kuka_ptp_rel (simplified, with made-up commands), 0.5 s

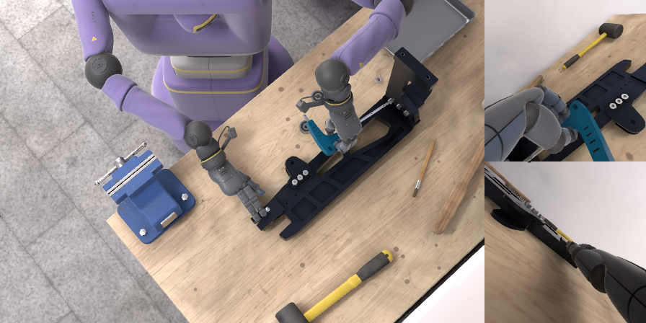R joints 92 -8 -92 55 -141 34 -126, 671 168 -12, 33 25 -91, 74 54 41, 26, tips 51 88 63, 26 130 84, 7 130 84. L joints 113 63 -84 100 74 -96 78, 560 388 120, -8 -21 -97, -73 -65 21, 11, tips 17 -25 105, 26 -52 106, 7 -52 106. Torso joints 241. Camera 1175 323 1672, -33 -9 -94, -4 100 -8

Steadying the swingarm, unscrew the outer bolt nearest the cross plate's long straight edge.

R: PTP_REL {A1 -0.08, A2 -0.03, A3 -0.02, A4 -0.10, A5 -0.02, A6 -0.07, A7 -0.02}
R: GRIP(11.0)
L: PTP_REL {A1 0.81, A2 -0.99, A3 -3.22, A4 0.93, A5 -1.07, A6 -0.08, A7 0.18}
L: GRIP(0.0)
